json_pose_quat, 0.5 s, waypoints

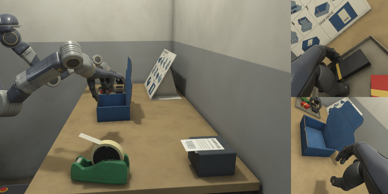R 583 -247 167, 14 22 -97, 51 82 26, 40, tips 15 19 125, 24 74 125, 6 74 126, -10 40 66, -21 39 59. L 640 411 23, 14 0 -99, -99 0 -14, 54, tips 15 -12 124, 23 -81 125, 6 -81 125, -10 -40 66, -22 -39 59. Base. Camera 671 -1208 422, 8 96 -27, 100 -9 -1
{"right": {"position": [0.583, -0.247, 0.167], "rotation": [0.036, 0.271, 0.954, 0.126], "gripper": 0.040, "thumb": [0.015, 0.019, 0.125], "index": [0.024, 0.074, 0.125], "middle": [0.006, 0.074, 0.126], "ring": [-0.010, 0.040, 0.066], "little": [-0.021, 0.039, 0.059]}, "left": {"position": [0.640, 0.411, 0.023], "rotation": [0.049, -0.706, 0.704, -0.049], "gripper": 0.054, "thumb": [0.015, -0.012, 0.124], "index": [0.023, -0.081, 0.125], "middle": [0.006, -0.081, 0.125], "ring": [-0.010, -0.040, 0.066], "little": [-0.022, -0.039, 0.059]}, "base": [0.000, 0.000, 0.000]}

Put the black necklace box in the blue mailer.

{"right": {"thumb": [0.015, 0.020, 0.125]}, "left": {"position": [0.640, 0.410, 0.021], "rotation": [0.050, -0.706, 0.705, -0.049], "gripper": 0.028, "thumb": [0.015, -0.019, 0.124], "index": [0.023, -0.071, 0.125], "middle": [0.006, -0.072, 0.125], "little": [-0.021, -0.039, 0.060]}}
